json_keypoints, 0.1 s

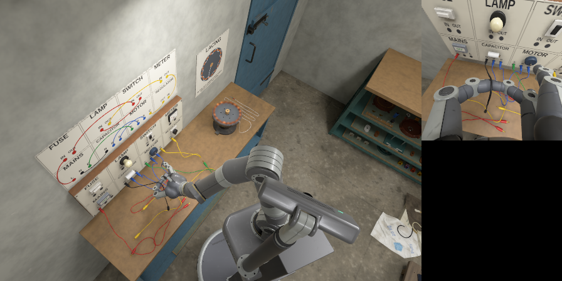R 434 386 1127, 61 52 -60, 64 -76 0, 0, tips 0 -11 157, 30 95 177, 0 5 159, -30 94 176. Base. Camera -119 443 2381, 47 -26 -85, -38 -92 7
{"arm": {"points": [360.4, 323.9, 1198.3, 427.6, 393.6, 1126.7, 440.5, 378.3, 1126.7], "thumb": [0.0, -11.3, 156.7], "index": [30.3, 94.8, 176.6], "middle": [0.0, 5.1, 158.8], "ring": [-30.3, 94.3, 176.0]}, "base": [0.0, 0.0, 0.000]}

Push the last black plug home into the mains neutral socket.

{"arm": {"points": [382.3, 303.3, 1209.6, 445.2, 378.5, 1139.7, 459.4, 363.9, 1139.7], "thumb": [0.0, 2.9, 147.6], "index": [30.3, 94.7, 176.7], "middle": [0.0, -16.6, 143.0], "ring": [-30.3, 94.4, 175.9]}}
